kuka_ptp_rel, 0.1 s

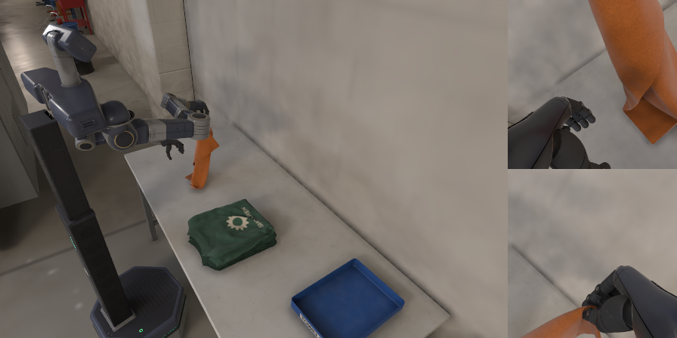R joints 9 80 -91 86 21 -78 85, 601 36 409, 38 0 -93, 93 0 38, 0, tips 15 41 125, 22 52 126, 2 49 125, -13 47 122, -28 49 109. L joints 76 25 -101 87 3 -43 34, 505 209 134, 11 0 -99, -99 -1 -11, 63, tips 15 -8 124, 21 -86 125, 4 -86 125, -12 -87 122, -28 -88 109. Torso joints 800. Base. Camera -288 -1315 1231, 55 59 -59, 73 -68 -1

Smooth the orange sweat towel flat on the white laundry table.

R: PTP_REL {A1 0.00, A2 0.01, A3 0.00, A4 0.05, A5 -0.01, A6 -0.05, A7 0.02}
L: PTP_REL {A1 0.10, A2 0.00, A3 -0.08, A4 0.05, A5 -0.01, A6 0.00, A7 0.00}
L: GRIP(62.4)
